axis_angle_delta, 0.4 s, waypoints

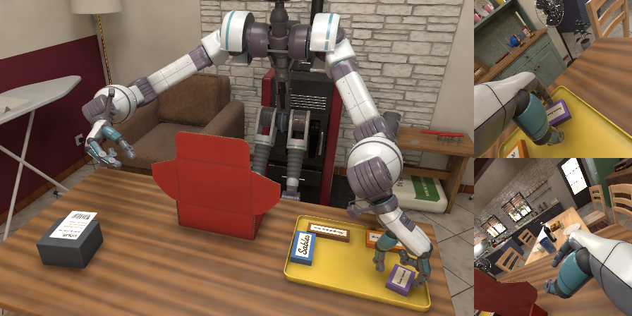R 864 -289 205, 19 89 -42, 98 -21 0, 19, tips 21 30 154, 23 86 155, 9 54 93. L 909 488 35, 0 0 -100, -31 -95 0, 41, tips 21 -15 153, 22 -100 155, 9 -54 93. Base. Camera 1627 307 699, -84 -27 -48, -30 95 -1

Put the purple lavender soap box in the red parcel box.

right position: 0.0 -0.1 0.0; gripper: 2.0; thumb: 0.0 0.0 0.0; index: 0.0 0.1 0.0; middle: 0.0 0.0 0.0
left position: 0.4 1.3 -0.4; rotation: -0.81 0.56 -0.17 0.2; gripper: 4.2; thumb: 0.0 0.0 0.0; index: 0.0 0.0 0.0; middle: 0.0 0.0 0.0
base: 0.0 0.0 0.0
